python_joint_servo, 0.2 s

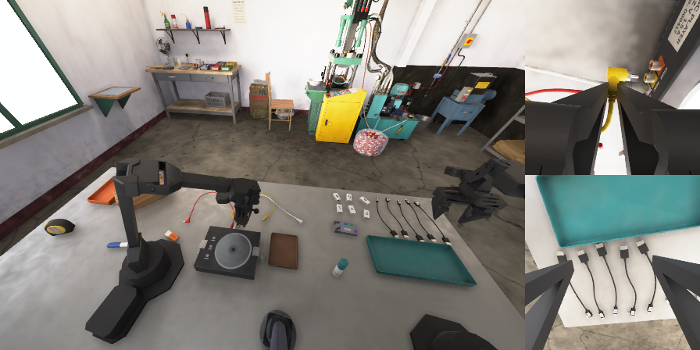R joints 1 -4 99 -3 85 1, 396 -471 198, -2 -4 -100, -1 100 -4, 66. L joints 50 18 104 -8 78 156, 299 229 50, -10 34 -93, -98 -22 2, 7. Camera -79 22 676, 72 19 -66, 26 -97 0
right.servo_j([0.022, -0.062, 1.732, -0.044, 1.491, 0.013])
right.gripper.move(0.066)
left.servo_j([0.874, 0.309, 1.807, -0.146, 1.363, 2.714])
left.gripper.move(0.007)

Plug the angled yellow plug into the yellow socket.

left.servo_j([0.874, 0.279, 1.848, -0.134, 1.315, 2.720])
left.gripper.move(0.002)
